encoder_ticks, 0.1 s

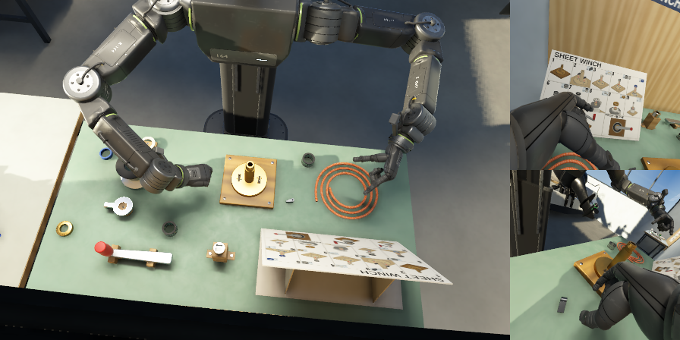R joints 77 40 -93 90 120 -71 -64, 436 -99 847, -22 -6 -97, -34 94 1, 24, tips 13 14 104, 13 64 105, 5 37 62, -8 34 55, -18 33 50. L joints 122 107 -127 117 -66 32 -152, 447 353 980, 21 -79 -57, -97 -26 0, 60, tips 13 11 103, 13 -88 104, 5 -37 62, -8 -33 56, -18 -33 50. Torso joints 675. Camera 840 64 1819, -41 0 -91, -9 100 4
2923,2498,995,3077,3413,1235,1319,24,13,14,104,13,64,105,5,37,62,-8,34,55,-18,33,50,3437,3265,604,3378,1291,2411,319,60,13,11,103,13,-88,104,5,-37,62,-8,-33,56,-18,-33,50,675

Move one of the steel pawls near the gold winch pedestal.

2933,2498,937,3103,3410,1222,1202,23,13,14,104,13,64,105,5,36,62,-9,34,55,-18,33,50,3437,3265,602,3377,1292,2410,318,60,13,10,103,14,-89,104,5,-36,63,-8,-33,56,-17,-33,50,675
